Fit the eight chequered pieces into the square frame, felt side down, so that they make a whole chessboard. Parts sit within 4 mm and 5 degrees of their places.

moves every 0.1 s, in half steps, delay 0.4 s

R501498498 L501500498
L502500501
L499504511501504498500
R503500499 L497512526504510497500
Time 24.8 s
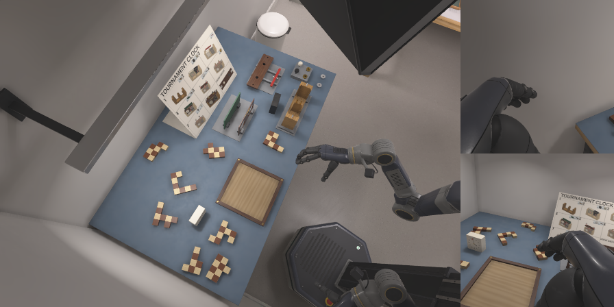C569 R575734322452582468418471550096t515488623i521606624m504606625r487607622l472604602e670751293 L565739215443581513550522584096t515512623i521394624m504394625r487393622l472396602e656732175

L494522545505514496500
L493528564506520494500
L490532581509526491500
L492536595509532491500
L492538612509538491500
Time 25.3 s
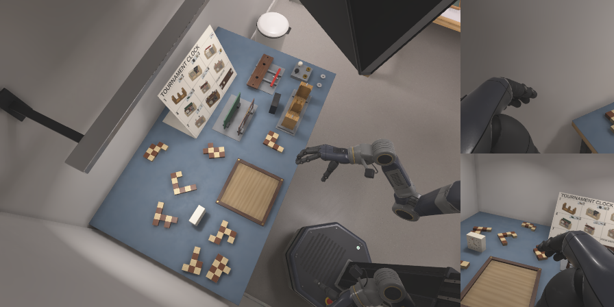C569 R575734322452582468418471550096t515488623i521606624m504606625r487607622l472604602e670751293 L565740218444582516553520582096t515512623i521394624m504394625r487393622l472396602e655733176

L493538623511542492500
L493536630511546492500
L495532636511548492500
L494528638508550493500
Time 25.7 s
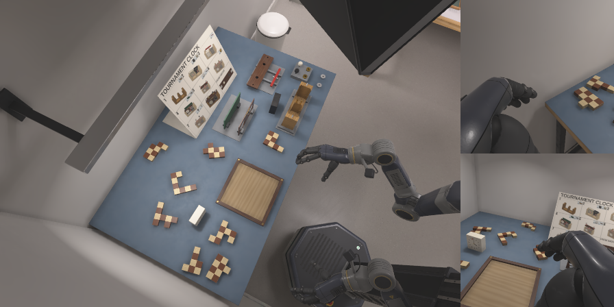C569 R575735322452582468418471550096t515488623i521606624m504606625r487607622l472604602e670751293 L563748236453583530569512572096t515512623i521394624m504394625r487393622l472396602e648740181

L496524634507550495500
L494522629506550497500
L492518621506548497500
L488512610505544498500e413502539
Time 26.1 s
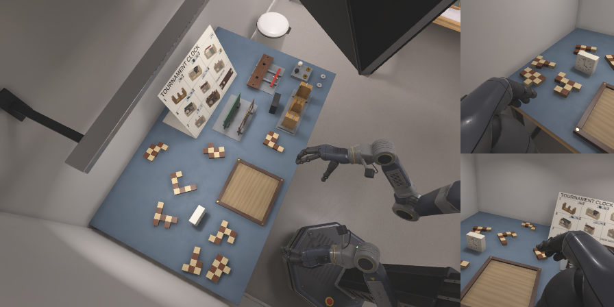C569 R575735322452582468418471550096t515488623i521606624m504606625r487607622l472604602e670751293 L562756265472583549589503546096t515512623i521394624m504394625r487393622l472396602e634748189

L484508596505542498500e409496535
L476508582504538500500e409490530
L468504571503534499500e410482528
L463498560503528499500e414476524
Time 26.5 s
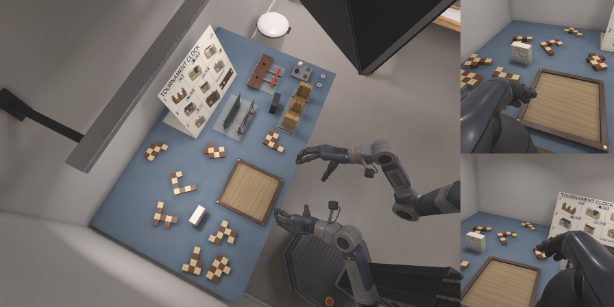C569 R575735322452582468418472550096t515488623i521606624m504606625r487607622l472604602e670751293 L560762297498581559600498506096t515512623i521394624m504394625r487393622l472396602e610752201

L458492548504524500500e419472520
L455490537504520502500e426470515
L453488529502514501500e434468512
L455486521502510501500e444468511
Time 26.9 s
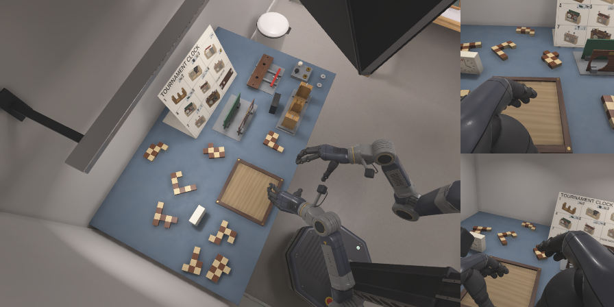C569 R575735322452582468418471550096t515488623i521606624m504606625r487607622l472604602e670751293 L556763313513580559598498482096t515512623i521394624m504394625r487393622l472396602e595749206

L457484516504508502500e452470508
L462486511504506502500e460474506
L469488506502504501500e470478504
L478490504e479484505
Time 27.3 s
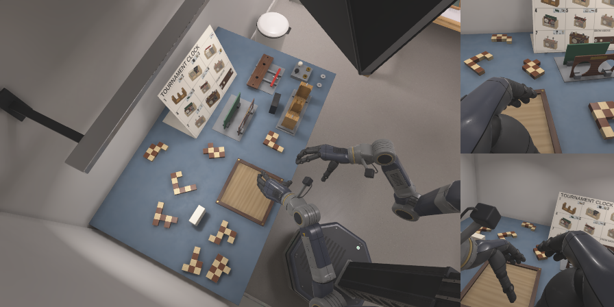C569 R575735322452582468418471550096t515488623i521606624m504606625r487607622l472604602e670751293 L547762323521579558594498467096t515512623i521394624m504394625r487393622l472396602e579743210

L488492501e487490502
hold
hold
hold
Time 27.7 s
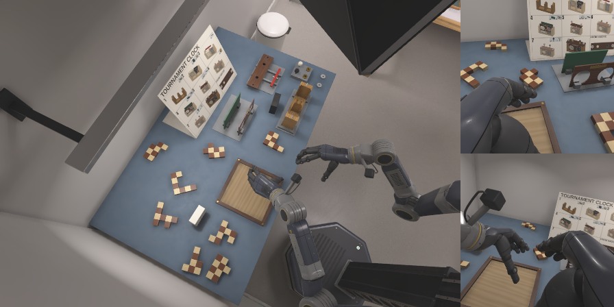C569 R575735322452582468418471550096t515488623i521606624m504606625r487607622l472604602e670751292 L538759326524578558593500462096t515512623i521394624m504394625r487393622l472396602e570737211

hold
hold
hold
L503498499
hold
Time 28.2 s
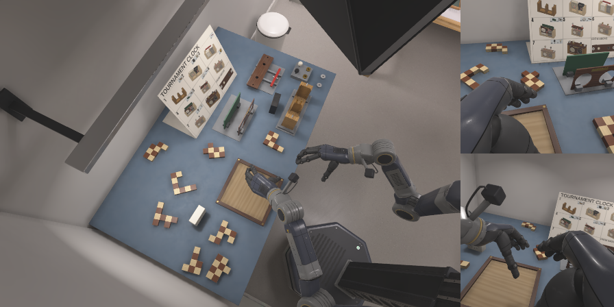C569 R575735322452582468418472550096t515488623i521606624m504606625r487607622l472604602e670751292 L536758326524578558593500462096t515512623i521394624m504394625r487393622l472396602e569736211

hold
R498480504498498499500 L521504491500496500500
R489462512496496498500 L543512484497488501500
R469458531491492495500 L562520477495482502500
R452464551485488490500 L577526471494476503500
R436474568481484485500 L589532466492472502500
R431484574479482484500 L593536466491470500500e565530494
R432494570479482484500 L588534468493472501500e550520495
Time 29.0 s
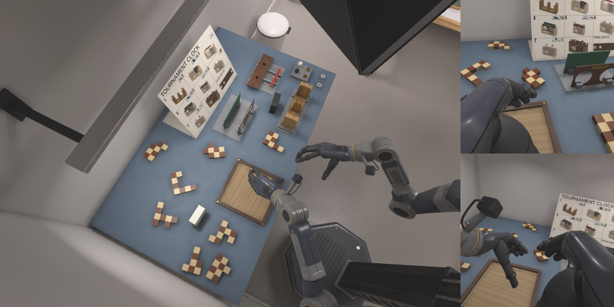C569 R573730324454582465417474549096t515488623i521606624m504606625r487607622l472604602e661749300 L542760324520579558595500468096t515512623i521394624m504394625r487393622l472396602e576741210

R442504562483484486500 L578532469493476501500
R458514543490488490500 L562526477495482502500
R473518524494494494500 L544520483496488500500
R488514509 L524512490497494501500
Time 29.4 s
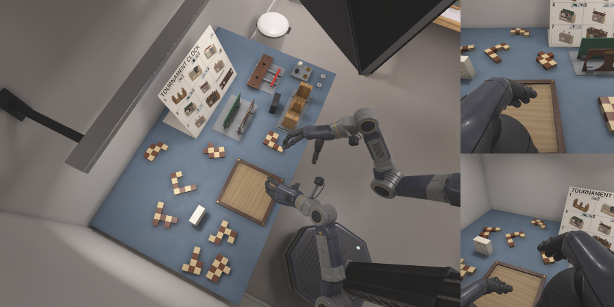C569 R561725337466580450410488542096t515488623i521606624m504606625r487607622l472604602e646740314 L558766317509582557599499486096t515512623i521394624m504394625r487393622l472396602e588747209

hold
hold
R501500498500500500500
R501500498
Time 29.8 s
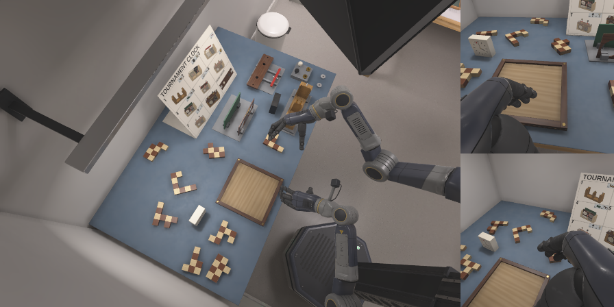C569 R552727347479577439406500533096t515488623i521606624m504606625r487607622l472604602e636728325 L571772312500584554600500500096t515512623i521394624m504394625r487393622l472396602e595749208

hold
hold
hold
R502498496
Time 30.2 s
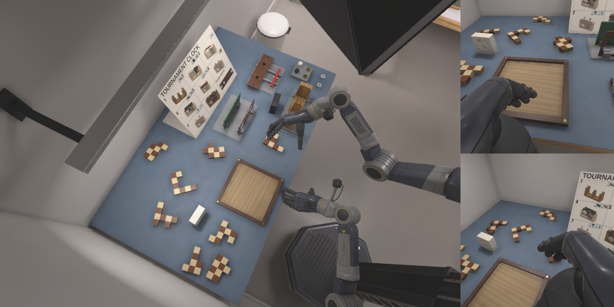C569 R551728347479576439406500533096t515488623i521606624m504606625r487607622l472604602e636728325 L572773312499584554600500501096t515512623i521394624m504394625r487393622l472396602e595749208

hold
R502498496
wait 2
B503501495
B513504482
B525508464
B536511449
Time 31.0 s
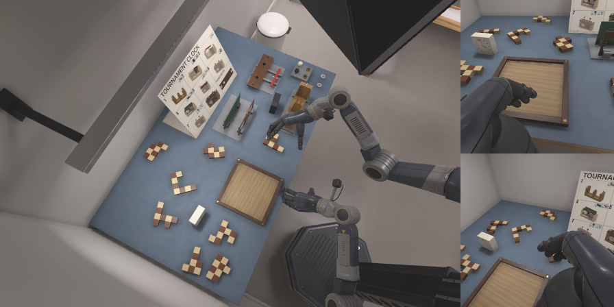C569 R552728347479576439406500533096t515488623i521606624m504606625r487607622l472604602e636728325 L572773312499584554600500501096t515512623i521394624m504394625r487393622l472396602e595749208

B541512442
B542512442
B536511449
L508494493500500500500 B526508462
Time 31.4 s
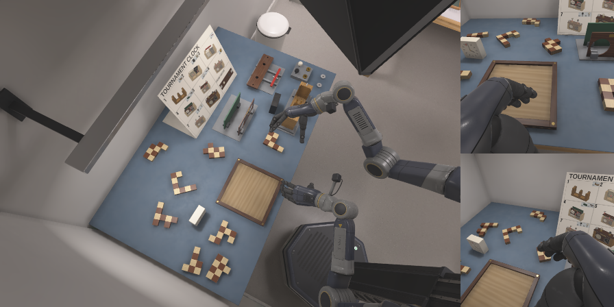C569 R554728360473576442409500542096t515488623i521606624m504606625r487607622l472604602e636728330 L571772324504584554600501491096t515512623i521394624m504394625r487393622l472396602e583749219

L509494491 B513504480
B506503492
B511507491
B522514482
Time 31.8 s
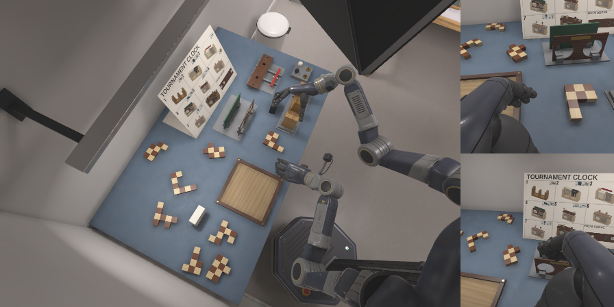C569 R557729381465576446416500555096t515488623i521606624m504606625r487607622l472604602e636728337 L569773342512584552597500477096t515512623i521394624m504394625r487393622l472396602e569749233

B533521473
B541526467
B547529463
B549530461
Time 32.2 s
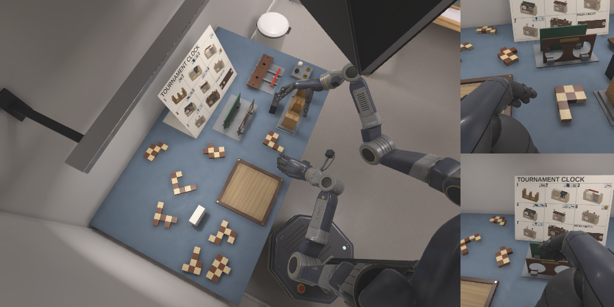C569 R561727386461576448419499559096t515488623i521606624m504606625r487607622l472604602e633728341 L570772347514584552596501472096t515512623i521394624m504394625r487393622l472396602e561749242

B548529460
B544527463
B538524468
B531519474
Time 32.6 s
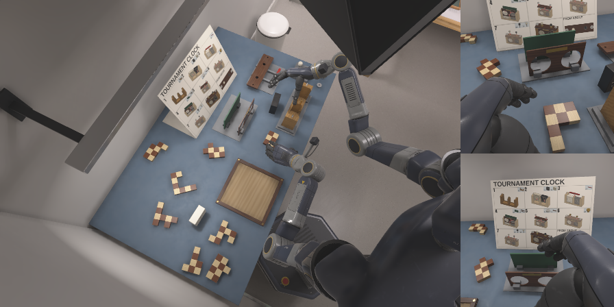C569 R553728401458576451425500566096t515488623i521606624m504606625r487607622l472604602e625728347 L558773361520584550593500464096t515512623i521394624m504394625r487393622l472396602e545749253

B521513482
B510506491
hold
hold
